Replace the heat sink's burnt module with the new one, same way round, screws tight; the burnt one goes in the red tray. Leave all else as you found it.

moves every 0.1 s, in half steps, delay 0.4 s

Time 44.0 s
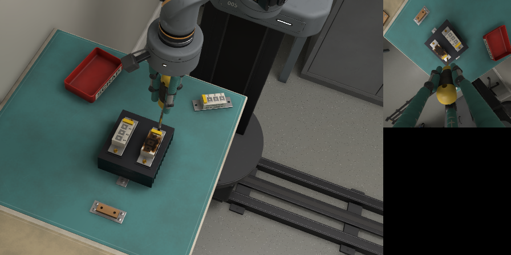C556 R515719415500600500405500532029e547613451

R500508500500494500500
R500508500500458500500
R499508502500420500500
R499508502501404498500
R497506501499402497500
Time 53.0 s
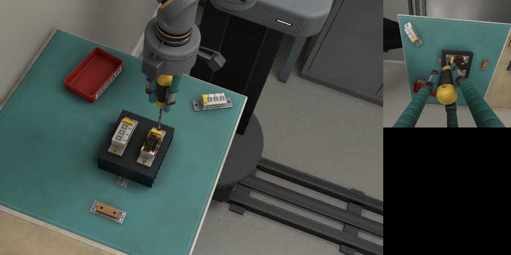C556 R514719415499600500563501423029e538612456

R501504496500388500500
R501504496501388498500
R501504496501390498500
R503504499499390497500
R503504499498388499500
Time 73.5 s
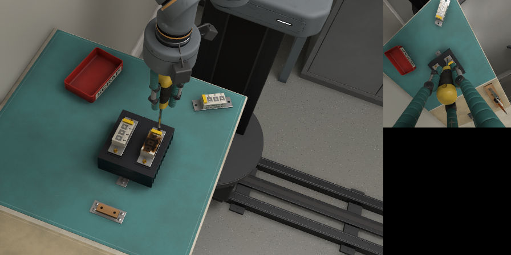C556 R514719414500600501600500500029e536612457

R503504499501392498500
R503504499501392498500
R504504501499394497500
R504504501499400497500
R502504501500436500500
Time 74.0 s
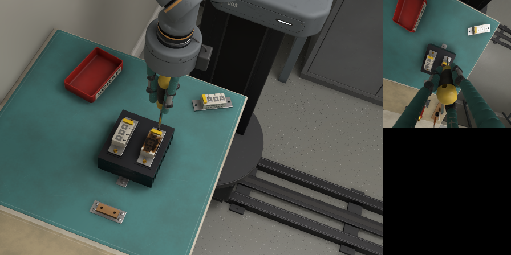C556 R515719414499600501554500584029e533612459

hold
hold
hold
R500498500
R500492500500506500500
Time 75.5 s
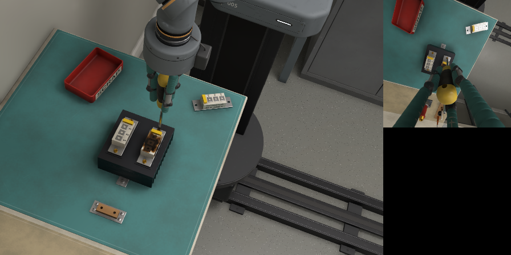C556 R514718414500600500585500552029e534612459

R500498504499604502500
R500500504500606500500
R501500503500606500500
R501500503502604501500
R503500503501604503500
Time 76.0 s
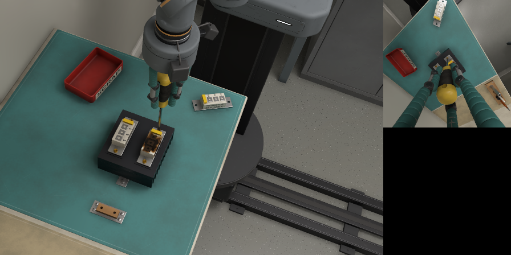C556 R514718415500600500590500456029e537611458

R504500501501604503500
R504498501499606502500
R502498501499606502500
R502500501501604503500
R504500500502604501500
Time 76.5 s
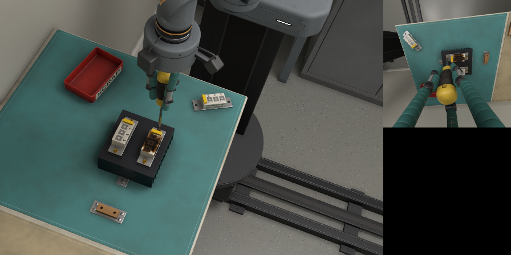C556 R514718416500600500512500401029e541611456

R505500498500604500500
R503500499499604502500
R501500498501606503500
R501500496502598501500
R501506498500560500500
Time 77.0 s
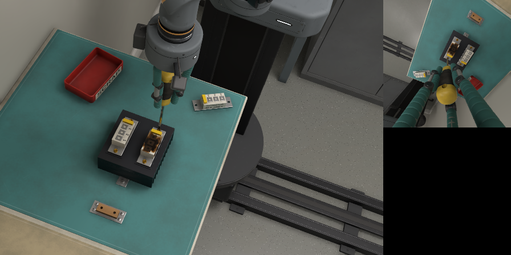C556 R515718415500600500422500437029e545612454

R502512501500514500500
R501508503500458500500
R501504503500416500500
R499504504501398498500
R497504503501392496500
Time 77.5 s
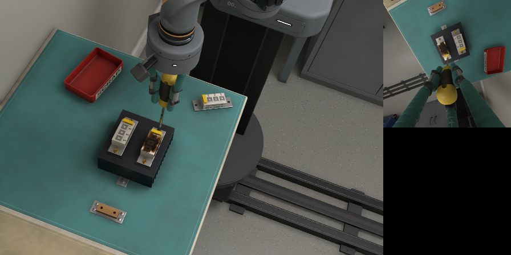C556 R515719415500600500400500497029e547612452

R497504501501392498500
R497504501501392498500
R497504501501394498500
R496504499501394498500
R496504499501392498500
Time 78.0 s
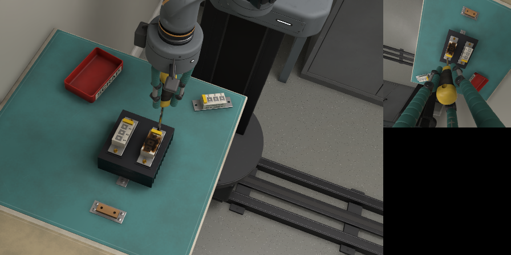C556 R515719416499600500440500420029e545612454

R496504499501392498500
R499504497501394498500
R499504497500392500500
R499504497499392497500
R499504497499392497500
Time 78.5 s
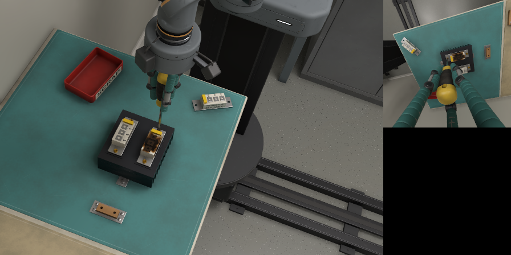C556 R514719415500600500535500406029e541612456

R500504496501392498500
R500504496501394498500
R501504496501394498500
R503504499498392499500
R503504499498392499500
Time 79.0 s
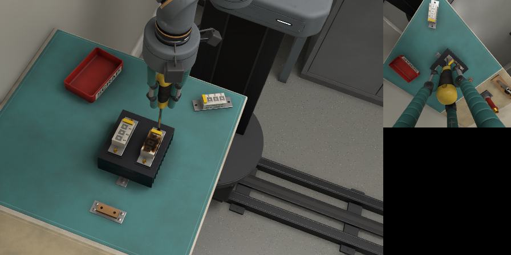C556 R514719415500600500598500480029e537612457

R503504499501392498500
R503504497501392498500
R503504499501394498500
R504504501499392497500
R504504501499400497500
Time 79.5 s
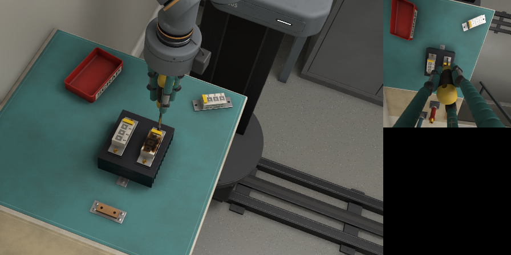C556 R514719414499600500570500572029e534612458

R502504501500438500500
R500504500500476500500
R500504500
hold
hold
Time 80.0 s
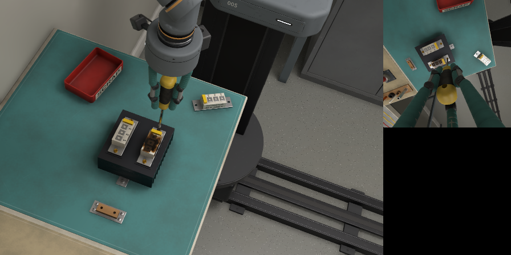C556 R515719414500600500492500600029e532612460

R500498500
R500492500500506500500
R498492499500544500500
R498496499500584500500
R498498499500602500500
R498500499500604500500
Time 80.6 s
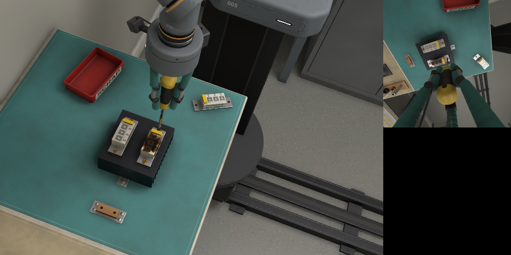C556 R515718414500600500490500599029e532612461

R497500501500604500500
R497500503501604503500
R497500501501606503500
R497500501499606502500
R499500504500604500500
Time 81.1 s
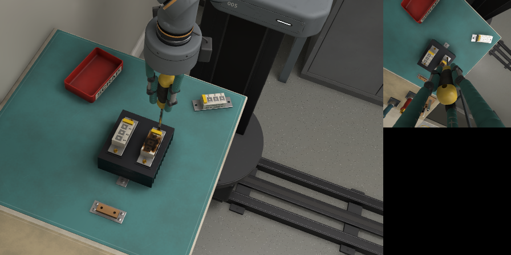C556 R515718414500600500566500575029e534612459

R500498504500604500500
R500498504499606502500
R501500503501606503500
R501500503502604501500
R501500503500604500500
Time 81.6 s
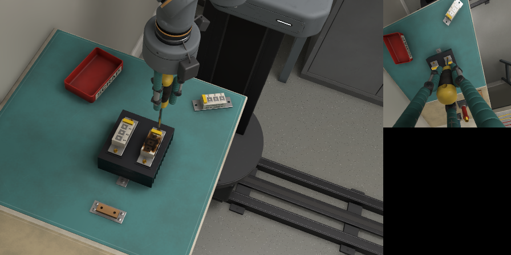C556 R514718415500600500599500485029e537611458

R501500503499606502500
R504498501499604502500
R504498500501604503500
R504500500502604501500
R502500501500604500500
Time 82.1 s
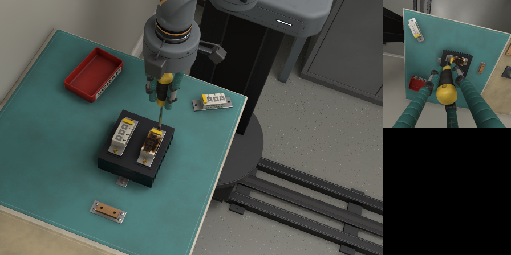C556 R514718415500600500540500408029e541611457

R502500501499606502500
R504500500501606503500
R505500498502604501500
R503500497500604500500
R501500498499598502500
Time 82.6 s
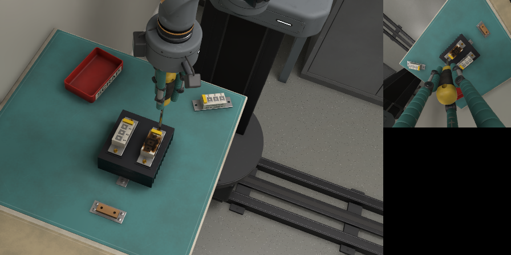C556 R515718416500600500445500417029e545612455

R500506500501560503500
R500510500502514501500
R500508500500458500500
R499504502501416498500
R499504504501398498500
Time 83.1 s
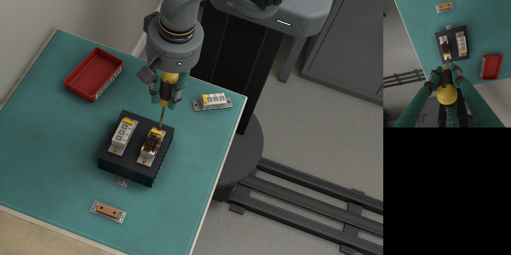C556 R515718415500600500400500495029e548612453

R497504501501392498500e479496511
R497504501501392498500
R496504500499392497500
R497504501499394497500
R498504499500394500500
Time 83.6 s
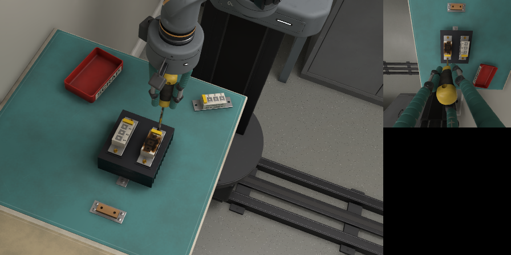C556 R515719416499600500419499441029e545612454

R496504499501392498500
R497504497501392498500
R497504497501394498500
R499504497500392500500
R499504497499392497500
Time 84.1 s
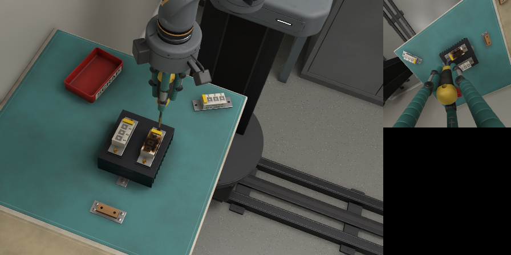C556 R514719416499600500506500400029e541611456

R499504497499392497500
R499504497501392498500
R500504496500392500500
R501504496500394500500
R501504496501394498500
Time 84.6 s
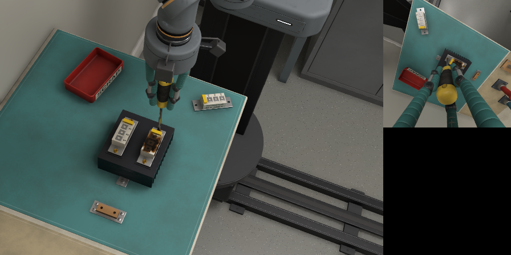C556 R514719415500600500588500452029e537612457

R501504498501392498500
R503504499499392497500
R503504499499392497500
R504504500501392498500
R504504500501394498500
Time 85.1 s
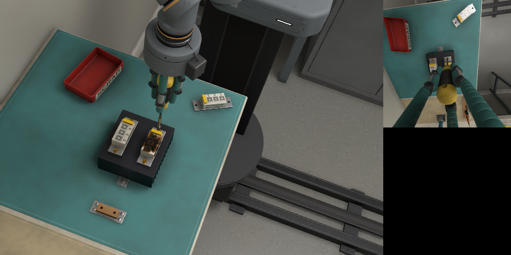C556 R514719414499600501587500548029e534612458

R504504501501394498500
R504504501501392498500
R503504503501400498500
R501504503501438498500
R502504501500476500500
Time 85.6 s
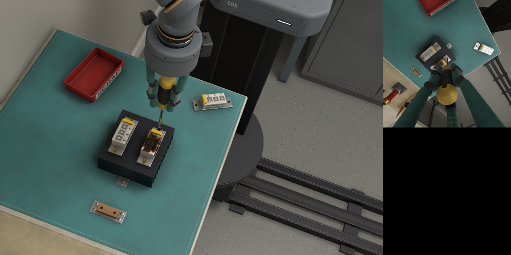C556 R515719414500600500506500600029e531613460

R500504500
hold
hold
R500500500501494498500
R500496500500490500500
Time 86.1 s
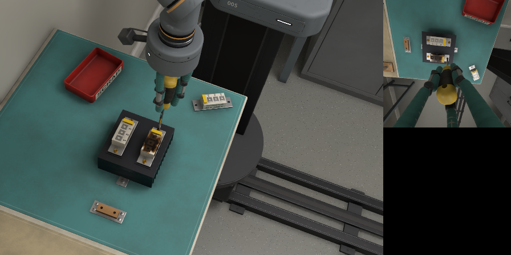C556 R516719414499600500450499587029e530613461

R500486500500492500500
R501476503498502499500
R500474500498534499500
R500478500500566500500
R499482497502584501500
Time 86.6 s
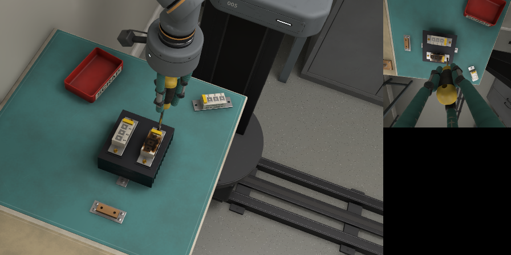C556 R515718414500600501446499584029e530613461

R498486493502592501500
R497488490500596500500
R495492490499598502500
R496496488499598502500
R495498485500598500500
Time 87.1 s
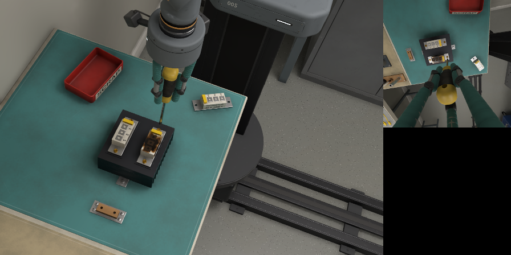C556 R515712414500600500495500600029e532611463

R495500485500596500500
R495500485499596502500
R495500485499598502500
R495498485500598500500
R495500485500596500500
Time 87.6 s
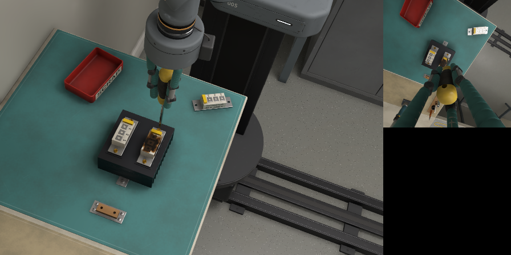C556 R514711410500600500577500564029e534612459

R495500485499596502500
R495500485499598502500
R495498485499598502500
R495500485500598500500
R495500485500596500500
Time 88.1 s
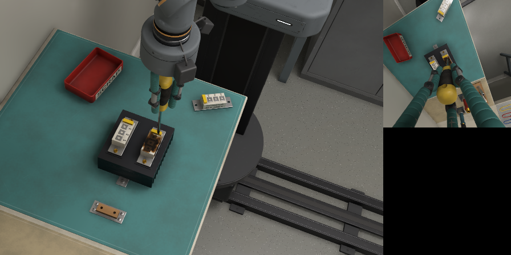C556 R513711406500600500597500477029e536613454

R494500487501596503500
R494500487501596503500
R495500485499598502500
R495498485499598502500
R495500485500598500500
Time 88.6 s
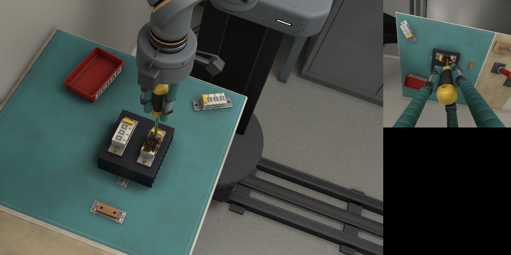C556 R511711402500600500540500408029e538614449

R495500485499598502500
R495500485499598502500
R495500485499596502500
R496504488500596500500
R495508490500598500500
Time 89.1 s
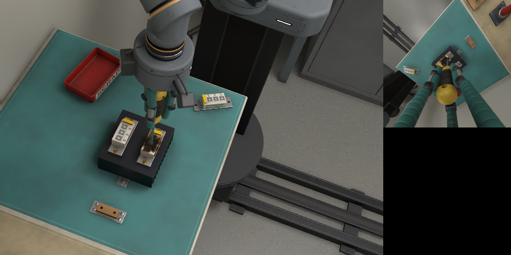C556 R510711398500600500449500414029e539616444

R497512492499598502500
R500516496501592503500
R501522498501566503500
R500524500500538500500
R500516500500518500500
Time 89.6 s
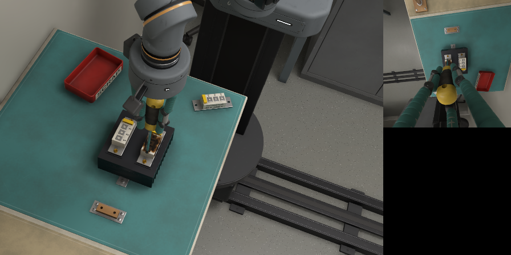C556 R508712395500600500401500489029e540619440

R499506502500506500500
R500500500
hold
R500500500
R500504500
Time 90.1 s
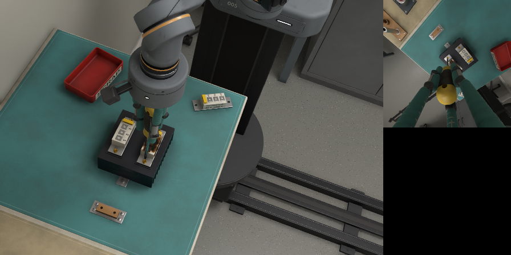C556 R508717394500600500406500533029e541620438

R501510498
R501514498
R500514500
R500508500
hold
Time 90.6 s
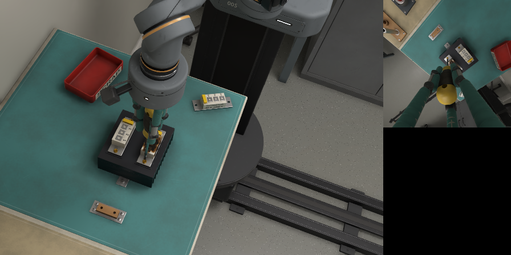C556 R508718394500600500406500533029e540621438

R501506498
hold
hold
hold
R500506500498494499500
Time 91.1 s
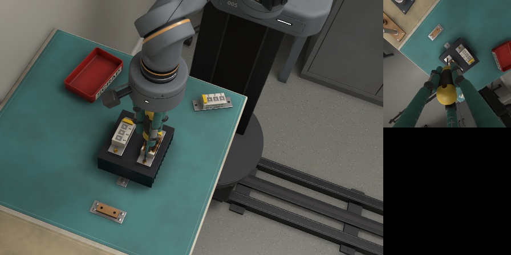C556 R508719394499600500406499533029e540621437

R500506500499458497500
R497506501501420498500
R497506501501402498500
R499506502498400499500
R499504502498400499500
R497504501500398500500
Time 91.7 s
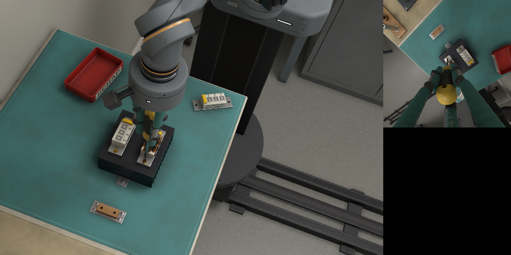C556 R508719395500600500401500512029e539621437

R496504499501400498500
R496504500501400498500
R496504500498398499500
R496504499498398499500
R497504497500400500500
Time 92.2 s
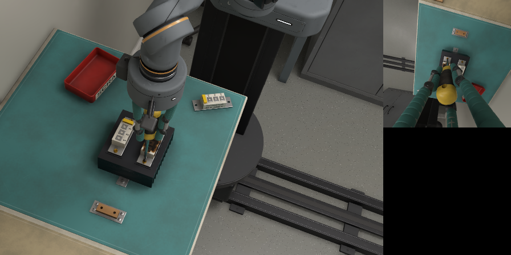C556 R508720395500600500433500426029e537620439

R497504497500406500500
R496504499498442499500
R498504499498478499500
hold
hold
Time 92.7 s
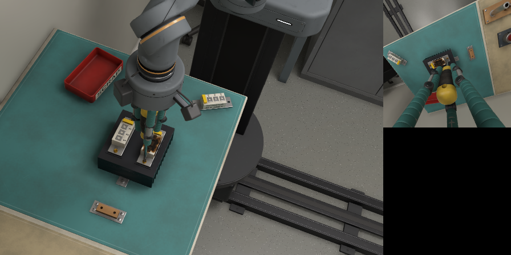C556 R507720395500600501520501402029e534619440

hold
R500504500500494500500
R501504498500454500500
R499504497500414500500
R499504497498396499500
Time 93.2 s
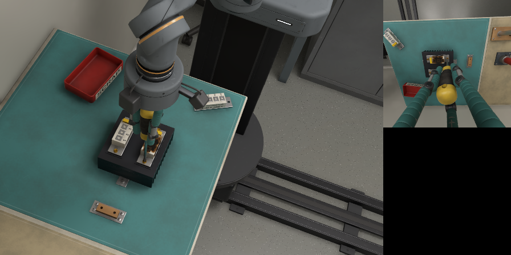C556 R507720395500600500537500407029e533619440

R497504497499392497500
R497504497501390498500
R500504496500390500500
R500504496500390500500
R500504496500390500500
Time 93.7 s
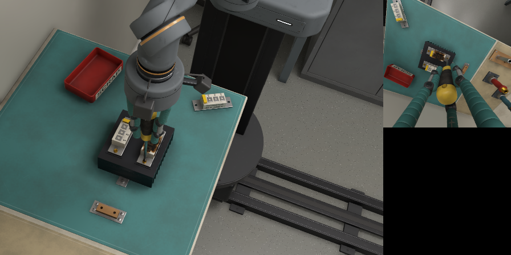C556 R507720395500600500585500448029e531619441

R499504497498390499500
R501504498498390499500
R501504496500390500500
R501504496500390500500
R501504498500392500500
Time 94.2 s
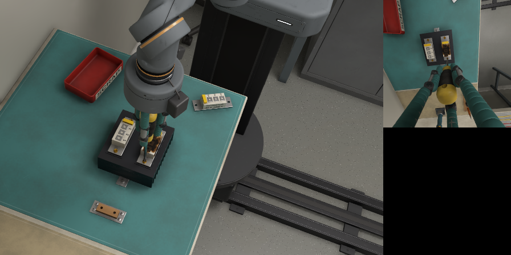C556 R507720394500600500588500547029e529620442

R501504498498398499500
R501504498498436499500
R499504497500478500500
R499504497499496502500
hold
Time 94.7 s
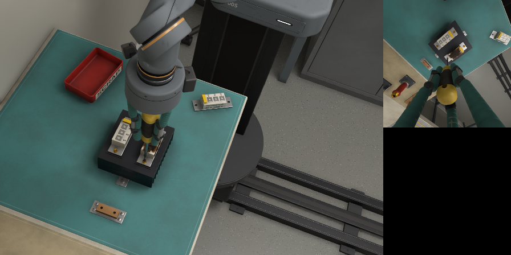C556 R508720394500600500506499600029e527621442

hold
R500498500
R500492500500508500500
R500490500499544502500
R500494500499584502500
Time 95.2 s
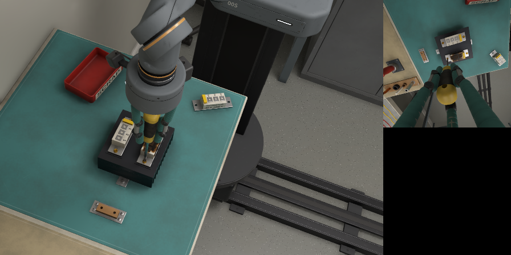C556 R508720394500600500487500599029e527621443

R498500499500602500500
R496500499500604500500
R496500500500604500500
R499500502500604500500
R499500502499604502500
